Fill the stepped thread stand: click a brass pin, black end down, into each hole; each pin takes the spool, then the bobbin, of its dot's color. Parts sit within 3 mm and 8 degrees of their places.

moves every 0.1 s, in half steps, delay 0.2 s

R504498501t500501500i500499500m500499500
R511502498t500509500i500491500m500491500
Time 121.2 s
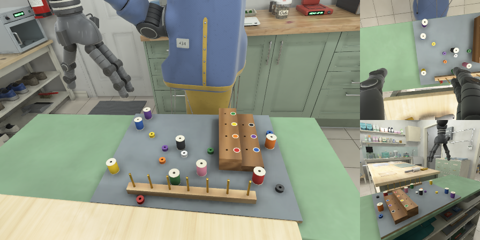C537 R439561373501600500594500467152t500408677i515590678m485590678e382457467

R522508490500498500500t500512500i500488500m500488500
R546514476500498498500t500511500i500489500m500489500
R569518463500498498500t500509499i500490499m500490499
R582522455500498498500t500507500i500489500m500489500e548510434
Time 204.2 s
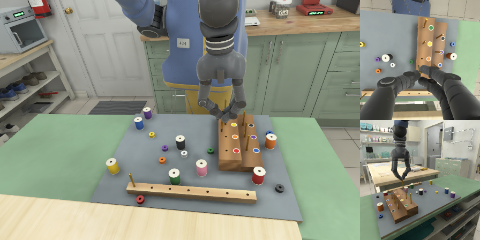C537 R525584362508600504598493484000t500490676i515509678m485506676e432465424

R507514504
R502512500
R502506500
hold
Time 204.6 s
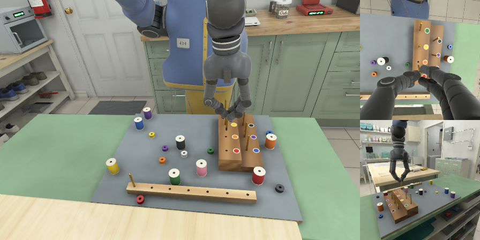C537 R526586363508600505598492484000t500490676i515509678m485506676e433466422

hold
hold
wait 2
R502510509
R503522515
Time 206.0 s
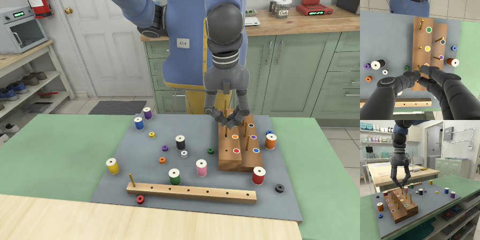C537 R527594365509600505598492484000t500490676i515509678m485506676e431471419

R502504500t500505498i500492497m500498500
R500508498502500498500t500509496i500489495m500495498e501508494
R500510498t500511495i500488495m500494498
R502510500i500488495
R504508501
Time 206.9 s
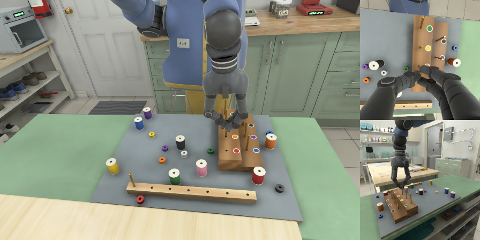C537 R527596365509599506598492484000t500492675i515508678m485504676e431472418

R504500503t500503499i500497499m500499500
R504498503t500499500i500501500m500501500
R504496501502500502500t500498500i500502500m500502500
R504492501500500512500t500497500i500503500m500504500
R506484501497500524500t500496500i500504500m500505500
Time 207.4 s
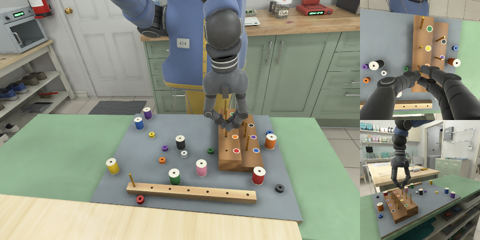C537 R527596365509599507598492484000t500490676i515510678m485505676e432472418

R513478505497500534500t500492500i500507499m500509501
R515476505498498538500t500494501i500505500m500508502
R514482503498498532500m500507502e626468521
R510488502498500522500e591480516
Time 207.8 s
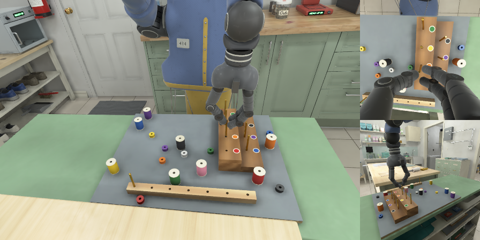C537 R528592365487599506598514484008t500483676i515516678m485512677e455463421

hold
R500496500499500504500
Rm500501500
hold
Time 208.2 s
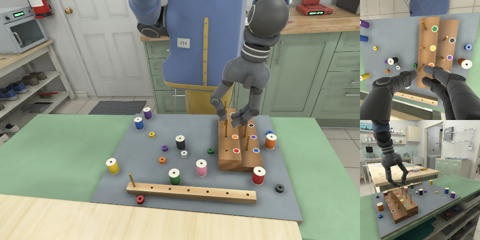C537 R528591365477597505596523484012t500482677i515517678m485516678e467460423

hold
R509500504499500504500
R515500505500500508500
R519502508500498510500
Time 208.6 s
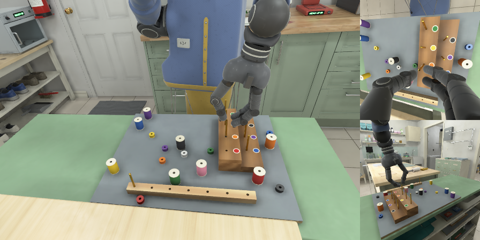C537 R529591365476597504596524484012t500482677i515517678m485517678e469460424

R515504505498498508500
R507506504
R500508502500500502500
R498510502
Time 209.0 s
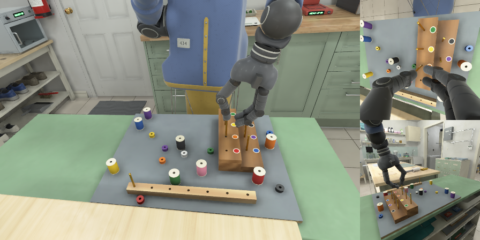C537 R532592366471596504594530485012t500482677i515517678m485517678e476460424

R502510502t500499500
R502512502
R502514502
R500514502
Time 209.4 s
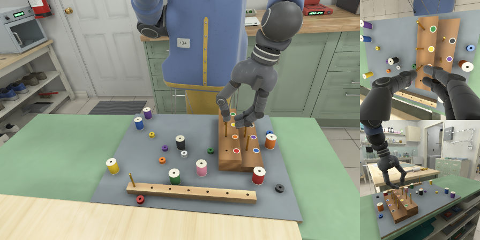C537 R532593366470595504594530485013t500481676i515517678m485517678e477461423

R500510502t500500501
hold
hold
R499500504
R499490504t500500501
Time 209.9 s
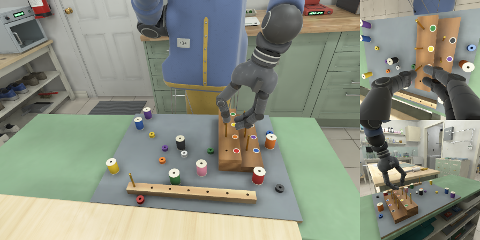C537 R532594366470595504594531485013t500481676i515517678m485517678e478462423

R500476502t500500501
R500462502e489492506
R488466498501500496500
R472482488499500494500t500500499
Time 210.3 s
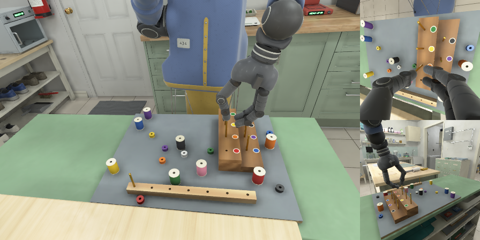C537 R532589366470595504594530485013t500481677i515517678m485517678e476460424

R446494475500500490500
R425500465500502488500
R414504458500502488500
R411506458500500488500
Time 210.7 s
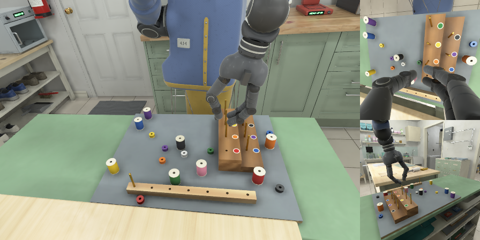C537 R521587360477597504596523484013t500481676i515517678m485517678e461460423

R411508458500500488500
R411510458498500487500
R413510456498500487500
R411510456500500490500
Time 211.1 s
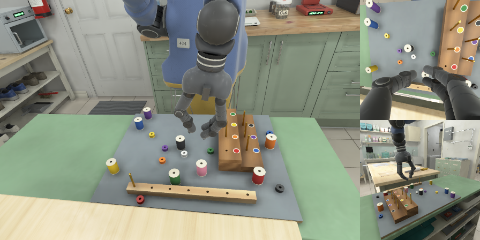C537 R501590351487599505598514485013t500481676i515517678m485517678e440464423

R411512456500500490500
R413514458498502489500
R413512458498502487500
R413514458500500488500e440530502
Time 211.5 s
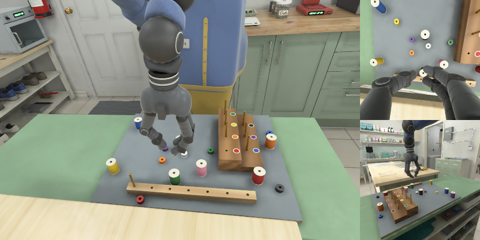C537 R480593341496600505599505484013t500481676i515517678m485517678e422470423

R419516457500500490500e449528502
R431518466498500489500e451532498
R448520475498500491500
R466524485499500494500
